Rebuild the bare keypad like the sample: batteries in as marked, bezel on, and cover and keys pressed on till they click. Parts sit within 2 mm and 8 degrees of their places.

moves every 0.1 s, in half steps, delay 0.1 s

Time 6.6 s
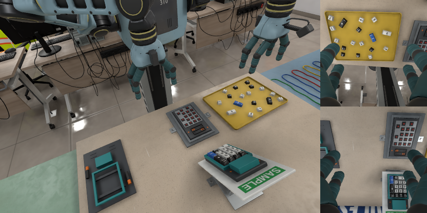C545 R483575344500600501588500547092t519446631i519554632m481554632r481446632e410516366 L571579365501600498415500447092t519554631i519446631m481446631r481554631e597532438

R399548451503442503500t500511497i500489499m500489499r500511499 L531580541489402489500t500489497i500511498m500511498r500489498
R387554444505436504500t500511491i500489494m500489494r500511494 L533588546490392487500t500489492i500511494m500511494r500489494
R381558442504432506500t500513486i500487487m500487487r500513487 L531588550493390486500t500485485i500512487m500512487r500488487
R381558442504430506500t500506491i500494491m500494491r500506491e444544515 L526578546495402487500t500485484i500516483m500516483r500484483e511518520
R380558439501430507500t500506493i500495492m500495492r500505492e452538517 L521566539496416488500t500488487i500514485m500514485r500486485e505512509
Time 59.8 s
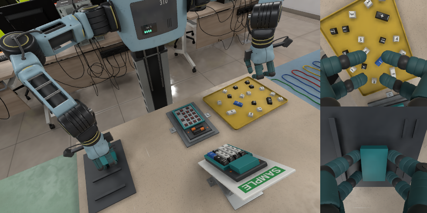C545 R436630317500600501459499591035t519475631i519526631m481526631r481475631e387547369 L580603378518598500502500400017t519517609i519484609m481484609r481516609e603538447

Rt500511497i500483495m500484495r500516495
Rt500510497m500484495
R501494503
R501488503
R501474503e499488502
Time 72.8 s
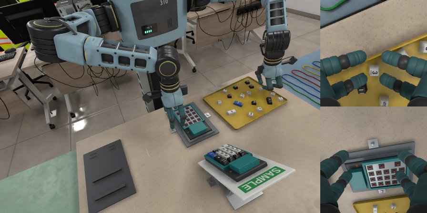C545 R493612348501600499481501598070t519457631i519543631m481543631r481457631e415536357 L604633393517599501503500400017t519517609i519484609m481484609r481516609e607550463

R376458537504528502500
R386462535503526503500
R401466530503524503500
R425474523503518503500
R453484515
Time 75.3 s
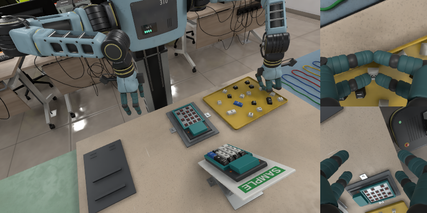C545 R464602357500600500504500600070t519457631i519543631m481543631r481457631e389536369 L605634392517599501503500400000t519506607i519494607m481489609r481510609e607550462

L499484502
L496468500i500501500
L487454499t500499499
L474452494500498500500e498482495
L461458490500496500500
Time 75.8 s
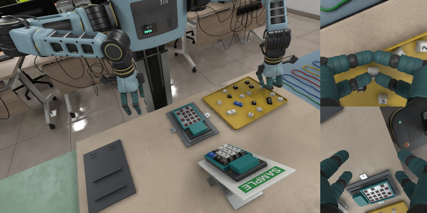C545 R464602357500600500504500600070t519457631i519543631m481543631r481457631e389536369 L604628392517599500503500400000t519506609i519493609m481490610r481510610e607548463

L446474484500494500500
L432486480500492500500
L425494477500490500500
L421498478500490500500
L419500477500490500500
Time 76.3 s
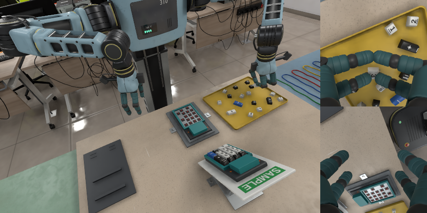C545 R464602356500600500504500600070t519457631i519543631m481543631r481457631e389536369 L593624389518598501507500400000t519506609i519493609m481490610r481510610e606547458

L417500476500492500500e481492436
Re502494501 L417498476500492500500e482494434
L419498477499492502500e478496439
L419498477499490502500
L419500477499490502500
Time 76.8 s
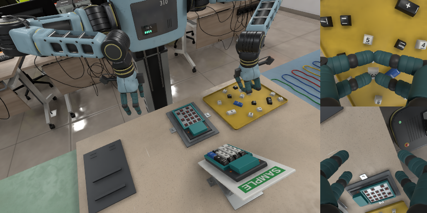C545 R464602356500600500504500600070t519457631i519543631m481543631r481457631e389535369 L574624383518598503515500401000t519506609i519493609m481490610r481510610e602546442

L419500477500490500500
L419500477500490500500
L419498477499490502500
L419498477499490502500
L418498479499492502500
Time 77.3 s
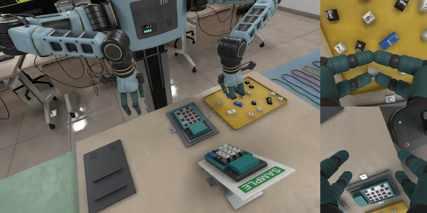C545 R464602356500600500504500600070t519457631i519543631m481543631r481457631e389535369 L556624377517598504522500403000t519506609i519493609m481490610r481510610e594547429

L418498479500492500500i500501499
L420500479500490500500
L419500477499490502500e445504444
L419500477499490502500
L419498477499492502500
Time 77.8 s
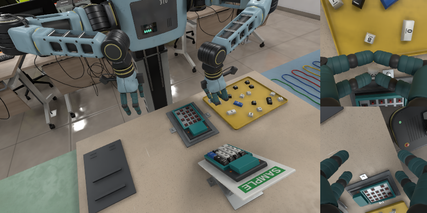C545 R464602356500600500504500600070t519457631i519543631m481543631r481457631e389535369 L539624372517598506529501404000t519506609i519493609m481490610r481510610e583548417

L421498478498492499500
L421498478498492499500
L422500478497490501500
L426502480499490502500
L438504483499492502500
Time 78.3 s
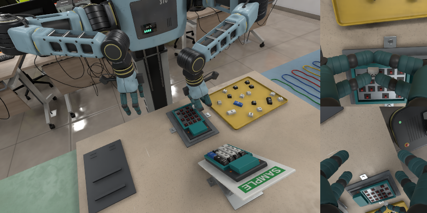C545 R464602356500600500504500600070t519457631i519543631m481543631r481457631e389535369 L521624366517598507536500407000t519506609i519493609m481490610r481510610e569551408

L453504487
L470502494
R501498503 L484500498497498501500
L493500501
hold
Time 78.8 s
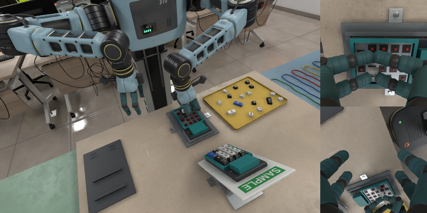C545 R464602356500600500504500600070t519457631i519543631m481543631r481457631e389535369 L513624363516598507539500408000t519506609i519493609m481490610r481510610e563552405

hold
hold
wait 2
L503498503
hold
hold
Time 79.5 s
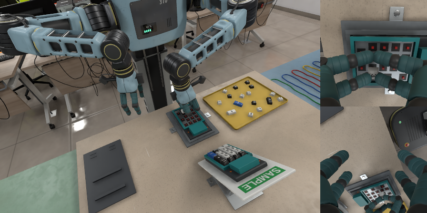C545 R464602356500600500504500600070t519457631i519543631m481543631r481457631e389535369 L513625364516599507539500408000t519506609i519493609m481490610r481510610e563552405

L503500503i500502499
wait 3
L501502503
L501504503
L498512504
L498520504i500501499
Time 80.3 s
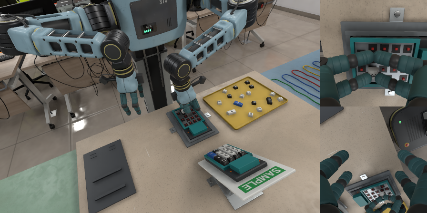C545 R464602356500600500504500600070t519457631i519543631m481543631r481457631e389535369 L513626364516598507539500408000t519506609i519493609m481490610r481510610e563552405

L498526504
L501526503
L501524503
L503526503i500502499
L503524503
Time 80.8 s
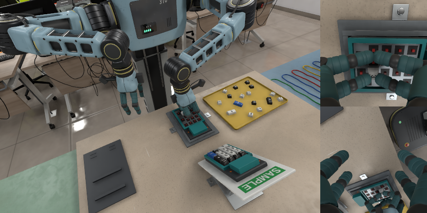C545 R464602357500600500504500600070t519457631i519543631m481543631r481457631e389535369 L513629364515599506539499408000t519506609i519493609m481489608r481510608e563554405

hold
L501522503
L501520503
L501512503
L501504503
L501498503
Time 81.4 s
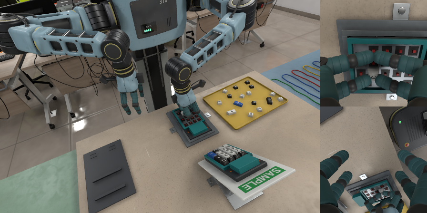C545 R464602357500600500504500600070t519457631i519543631m481543631r481457631e390535369 L513629364514599506539500408000t519506609i519493609m481489607r481510607e563554405

L501494503
Li500501499
Lm500505499
L503498503
hold
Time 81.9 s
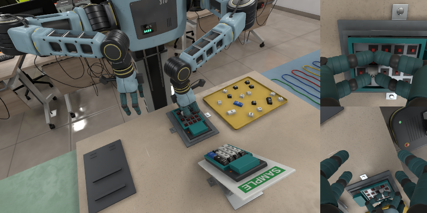C545 R464602356500600500504500600070t519457631i519543631m481543631r481457631e389535369 L513628364516599506539500408000t519506608i519493608m481490610r481510610e563554405

Li500502499
L501500503
L501498503m500504498
L501494503t500503500i500498500m500500498r500500498
L503488503t500508501i500493501m500496499r500505499
L507480505t500510500i500491500m500494499r500507499
L520478509i500492500m500494500
L545482512500496500500t500504500i500495500
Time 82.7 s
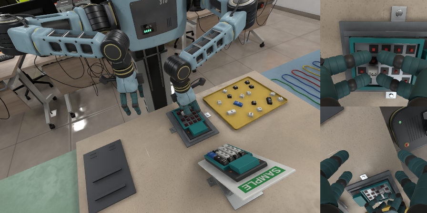C545 R464602356500600500504500600070t519457631i519543631m481543631r481457631e389535369 L513626364516599507539500408011t519514609i519487609m481486609r481514609e564552406

L573490518500494500500
L603496524500490500500
L625498528500488500500
L637498531503488499500
L638500534503488499500
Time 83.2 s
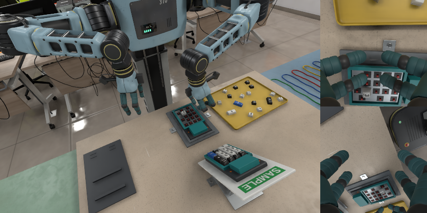C545 R464602356500600500504500600070t519457631i519543631m481543631r481457631e389535369 L532624368515599507544499410017t519517609i519483609m481484609r481517609e581550415

L638500534503486499500
Re503502499 L639500535501486498500e572488578
L640500533501486498500e563486578
L640498533501488498500
L638498532501488498500
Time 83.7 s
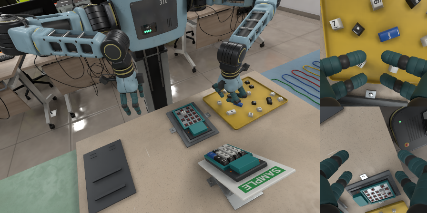C545 R464602356500600500504500600070t519457631i519543631m481543631r481457631e389535369 L562625375515599509553500415017t519517609i519483609m481483609r481517609e597548432

L638498532501488498500
R499500502 L638500532501486498500
L638502534501486498500
L634504532500486500500
L624510530500488500500
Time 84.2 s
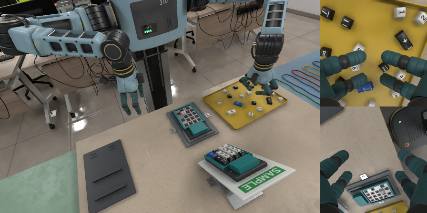C545 R464602356500600500504500600070t519457631i519543631m481543631r481457631e389535369 L592625382514598511561500420017t519517609i519483609m481483609r481517609e604548448

L602522525501490498500
L575534518
L545540512
L521540507499498497500
L507528503
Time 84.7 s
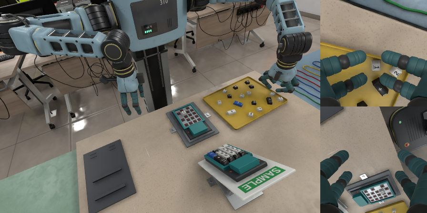C545 R464602356500600500504500600070t519457631i519543631m481543631r481457631e389535369 L610631386513598512565501424017t519517609i519483609m481483609r481517609e605551452

L500516500
L497506501
hold
hold
hold
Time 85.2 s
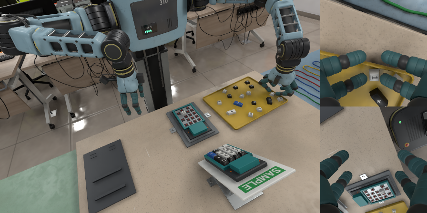C545 R464602356500600500504500600070t519457631i519543631m481543631r481457631e389535369 L610634386514598512565500424017t519517609i519483609m481483609r481517609e605552451

hold
hold
L497498501
hold
hold
L498498499
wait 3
Lt500495500i500505500m500505500r500495500
hold
Lt500495500i500505500m500505500
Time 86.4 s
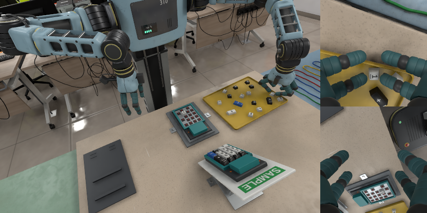C545 R464602356500600500504500600070t519457631i519543631m481543631r481457631e389535369 L610634386514598512565500424013t519515609i519485609m481485609r481515609e605552451

Lt500495500i500505500m500505500r500495500
Lt500495500i500505500m500505500r500495500
Lt500495500i500505500m500503500r500498500
Lt500495500i500505500m500499500r500501500
Lt500500499i500501499m500502498r500498498
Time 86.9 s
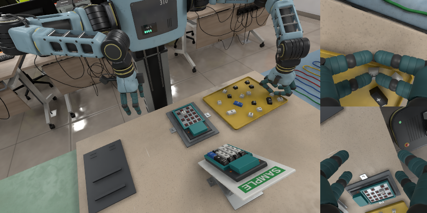C545 R464602356500600500504500600070t519457631i519543631m481543631r481457631e389535369 L610633386514598511565500424000t519508609i519492609m481490610r481510610e605552451

L499500502t500499498i500503497m500505497r500495497
L499494502t500500498i500501498m500503498r500497498
L497482503t500498499i500502498m500505498r500495498e501486498
L493464501t500499500i500500499m500503499r500497499
L485452500500502500500t500499500m500503498
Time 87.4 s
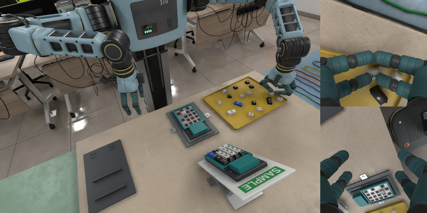C545 R464602356500600500504500600070t519457631i519543631m481543631r481457631e389535369 L610631386514598511565500424000t519506608i519493608m481490610r481510609e605550451

L473450497t500500499m500503498r500497498
L457460493500504500500t500500499
L441476490502506501500
L427488487502508501500t500497498i500506496m500508494r500492494
L419496486502508501500t500496498r500491494
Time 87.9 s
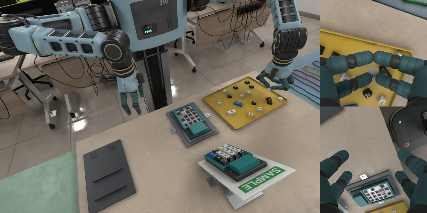C545 R464602356500600500504500600070t519457631i519543631m481543631r481457631e389535369 L600624384514598511563500422000t519506607i519493607m481490610r481510609e605547450

L415498486499508502500t500497498r500492494
L413498485499508502500t500500501i500500501m500503498r500497498
L413498485499510502500t500501501
L415500486500510500500i500499500
L415500486500510500500
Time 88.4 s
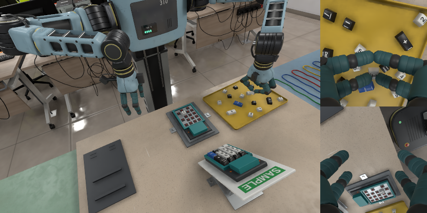C545 R464602356500600500504500600070t519457631i519543631m481543631r481457631e389535369 L582624380515598510557500418000t519507609i519493608m481490610r481510609e602548443

L415500486500508500500i500501499
L415498486499508502500t500496496i500507495m500509493r500491493e473496450
L413498485499508502500t500493494i500511491m500513489r500487489
L413498485499510502500t500494495i500510493m500513490r500487490
L415500486499510502500t500497499i500504498m500508494r500492494
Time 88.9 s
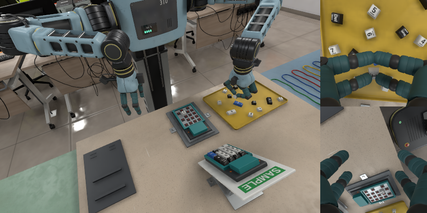C545 R464602356500600500504500600070t519457631i519543631m481543631r481457631e389535369 L564624376515598509552500415000t519506607i519495606m481490609r481510609e597547432

L416500484499508502500t500501501i500498501m500504498r500496498
L416500484499508502500t500502501i500497501m500503498r500497498
L415498486500508500500
L415498486500508500500
L415498486499508502500t500496497i500506495m500509493r500491493
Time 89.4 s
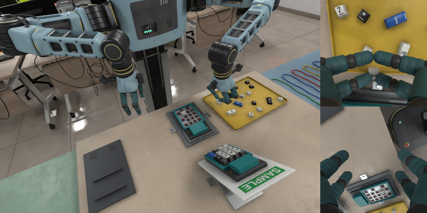C545 R464602356500600500504500600070t519457631i519543631m481543631r481457631e389535369 L546624373516598508546500411000t519508608i519492608m481490610r481510609e588548421

L415500486499510502500t500491492i500514488m500516485r500484485
L417500487499510502500t500491492i500515487m500518484r500482484
L418500488499508502500t500494495i500509492m500515487r500485487
L425502488499508502500t500498499i500504497m500511492r500489492
L437504491t500501500i500499500m500507495r500493495
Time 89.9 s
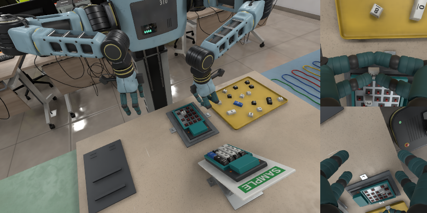C545 R464602356500600500504500600070t519457631i519543631m481543631r481457631e389535369 L528624369516598508541501409000t519506606i519495605m481490610r481510609e577550412

L455504494498506499500t500504502i500496502m500503498r500497498
L473502497i500496502
L487500499
L496500500t500496497i500505496m500509493r500491493
Lt500490493i500513489m500516486r500484486
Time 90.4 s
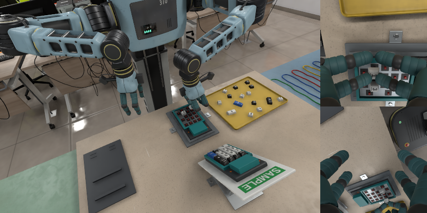C545 R464602356500600500504500600070t519457631i519543631m481543631r481457631e389535369 L521625368516598507538500408001t519509607i519492607m481490610r481510609e572551409

Lt500487489i500518483m500521479r500479479
Lt500491492i500514487r500480480
Lt500495496i500509493m500517485r500483485
Lt500498498i500504496m500513489r500487489
Lt500501500i500499500m500509493r500491493
Lt500504502i500495503m500504497r500496497
L503500503t500505502i500494503m500503498r500497498
hold
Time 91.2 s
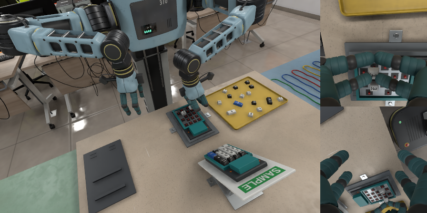C545 R464602356500600500504500600070t519457631i519543631m481543631r481457631e389535369 L521625368516598507538500408000t519508607i519493606m481490610r481510609e571551409

Lt500497498i500504497m500509493r500491493
Lt500490493i500513489m500516486r500484486
Lt500487489i500518483m500521479r500479479
Lt500491493i500513489m500520480r500480481
Lt500495497i500508495m500517485r500483485
L503500503t500498500i500503499m500514489r500487490
L503504503t500501501i500499501m500509493r500491493
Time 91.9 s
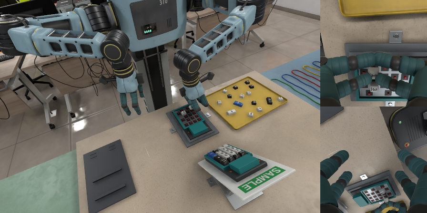C545 R464602356500600500504500600070t519457631i519543631m481543631r481457631e389535369 L521625368516598507538500408000t519506605i519495604m481490610r481510609e572551409

L503510503t500504502i500495503m500505497r500496497
L504518502t500505502i500494503m500503498r500497498
L504524502i500495503
L501526503t500497498i500503497m500509493r500491493
L501524503t500490493i500513489m500516485r500484486
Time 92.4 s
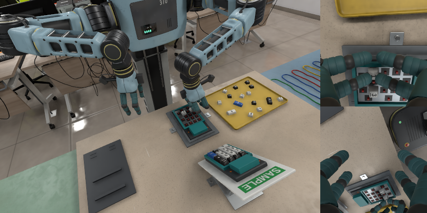C545 R464602356500600500504500600070t519457631i519543631m481543631r481457631e389535369 L522628368516598507538500408004t519510607i519490607m481490609r481510609e572553409

L501526503t500486489i500518483m500521480r500480481
L501526503t500491493i500513489m500520482r500480482
Lt500495497i500507495m500517487r500483488
Lt500499499i500503498m500513491r500487492
L501522503t500502501i500499501m500509496r500491496
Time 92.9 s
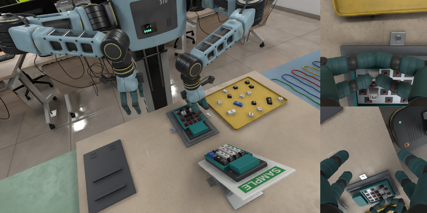C545 R464602357500600500504500600070t519457631i519543631m481543631r481457631e390535369 L522629368514599505538499408000t519506605i519495603m481490607r481510606e572554409

L501514503t500505503i500494504m500504500r500496500
L500506504t500505503i500493504m500503501r500497502
L501498503t500502501i500496502m500505500r500495500
L501492503t500494496i500508495m500513494r500487494
Lt500488490i500516486m500519485r500481485
